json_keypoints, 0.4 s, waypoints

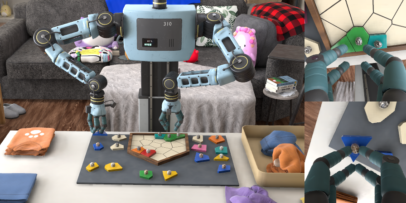R 233 -278 856, 4 -6 -100, 84 54 0, 9, tips 19 -12 131, 19 13 131, -19 6 128, -19 -6 128. L 213 58 874, -7 2 -100, -16 -99 -1, 26, tips 19 21 131, 19 -21 131, -19 -19 131, -19 19 131. Base. Camera 2037 26 1755, -92 -3 -39, -3 100 0
{"right": {"points": [228.3, -270.5, 976.2, 220.6, -285.7, 856.5, 245.0, -269.8, 856.5], "thumb": [18.6, -12.2, 130.8], "index": [18.6, 13.1, 130.6], "middle": [-18.6, 6.0, 127.6], "ring": [-18.6, -6.0, 127.7]}, "left": {"points": [220.8, 56.0, 993.4, 209.3, 35.7, 873.5, 216.4, 80.9, 873.9], "thumb": [18.8, 21.0, 130.9], "index": [18.6, -21.0, 131.1], "middle": [-18.6, -19.0, 130.7], "ring": [-18.6, 19.2, 130.8]}, "base": [0.0, 0.0, 0.000]}

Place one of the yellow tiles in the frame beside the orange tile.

{"right": {"points": [234.1, -215.4, 1006.5, 233.6, -227.9, 886.8, 247.5, -213.6, 886.9], "thumb": [18.6, -1.4, 126.8], "index": [18.6, -3.8, 123.6], "middle": [-18.6, -1.1, 124.5], "ring": [-18.6, 1.1, 124.5]}, "left": {"points": [255.1, 103.1, 995.8, 243.0, 83.2, 876.0, 251.0, 126.3, 876.1], "thumb": [18.8, 20.5, 131.0], "index": [18.6, -20.5, 131.0], "middle": [-18.6, -20.1, 130.7], "ring": [-18.6, 20.1, 130.7]}, "base": [-0.2, 0.2, 0.000]}
